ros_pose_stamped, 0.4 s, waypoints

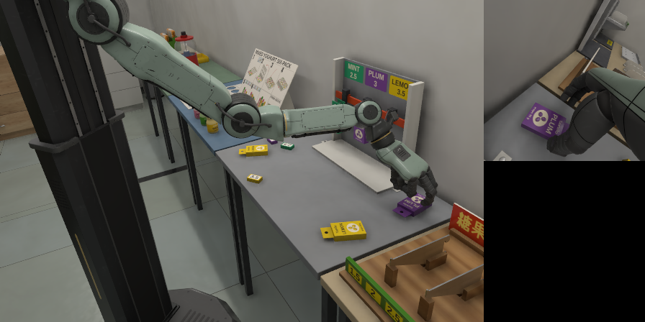R 748 348 67, 10 18 -98, 88 -48 0, 75, tips 19 9 149, 31 103 150, 8 103 150, -13 48 80. Base. Camera 807 -652 715, -45 75 -48, 88 47 -10
pose: {position: {x: 0.7477, y: 0.3477, z: 0.0673}, orientation: {x: -0.855, y: -0.507, z: -0.091, w: 0.052}}
gripper: {position: 0.0745}
thumb: {thumb_x: 0.0192, thumb_y: 0.0093, thumb_z: 0.1488}
index: {index_x: 0.0305, index_y: 0.1029, index_z: 0.1501}
middle: {middle_x: 0.0084, middle_y: 0.1029, middle_z: 0.1500}
ring: {ring_x: -0.0134, ring_y: 0.0484, ring_z: 0.0797}
base: {forward: 0.0000, left: 0.0000, turn_left: 0.000}

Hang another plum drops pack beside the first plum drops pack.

pose: {position: {x: 0.7477, y: 0.3481, z: 0.0578}, orientation: {x: -0.855, y: -0.508, z: -0.091, w: 0.052}}
gripper: {position: 0.0747}
thumb: {thumb_x: 0.0192, thumb_y: 0.0098, thumb_z: 0.1488}
index: {index_x: 0.0303, index_y: 0.1035, index_z: 0.1500}
middle: {middle_x: 0.0084, middle_y: 0.1024, middle_z: 0.1501}
ring: {ring_x: -0.0134, ring_y: 0.0480, ring_z: 0.0794}
base: {forward: 0.0002, left: 0.0000, turn_left: 0.000}
